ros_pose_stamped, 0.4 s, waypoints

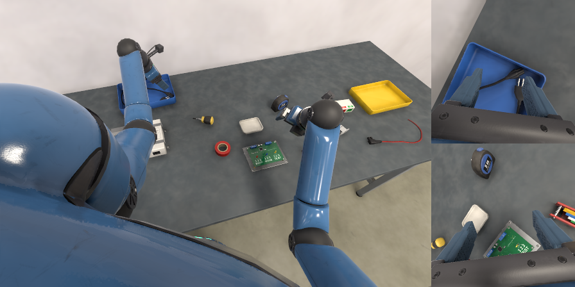R 613 27 139, 50 25 -83, 5 -96 -26, 94. L 606 617 91, 45 0 -89, -42 -88 -21, 68. Base. Camera 92 36 690, 48 28 -83, 50 -87 0
right_pose: {position: {x: 0.6132, y: 0.0266, z: 0.1391}, orientation: {x: -0.957, y: 0.008, z: -0.258, w: 0.133}}
right_gripper: {position: 0.0940}
left_pose: {position: {x: 0.6064, y: 0.6167, z: 0.0908}, orientation: {x: -0.943, y: 0.237, z: -0.226, w: 0.056}}
left_gripper: {position: 0.0675}
base: {forward: 0.0000, left: 0.0000, turn_left: 0.000}

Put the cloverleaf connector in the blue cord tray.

right_pose: {position: {x: 0.6130, y: 0.0266, z: 0.1394}, orientation: {x: -0.957, y: 0.008, z: -0.258, w: 0.133}}
left_pose: {position: {x: 0.5696, y: 0.5840, z: 0.1425}, orientation: {x: -0.938, y: 0.153, z: -0.308, w: 0.047}}
left_gripper: {position: 0.0725}
base: {forward: 0.0000, left: 0.0001, turn_left: 0.000}
